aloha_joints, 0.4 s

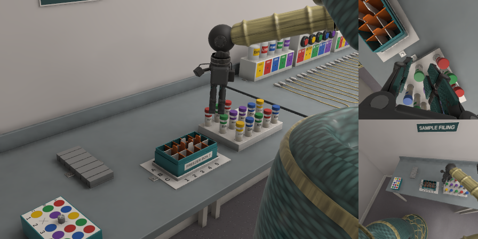R joints 128 41 50 101 -64 -73 -9, 753 -227 134, 0 1 -100, 82 -58 -1, 38. Torso joints 557. Base. Camera -213 491 669, 77 -46 -44, -50 -87 3
[2.232, 0.714, 0.869, 1.765, -1.115, -1.276, -0.150, 0.34, 0.557, 0.000, 0.000, 0.000]

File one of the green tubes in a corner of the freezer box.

[2.224, 0.722, 0.862, 1.758, -1.130, -1.276, -0.214, 0.34, 0.557, 0.000, 0.000, 0.000]
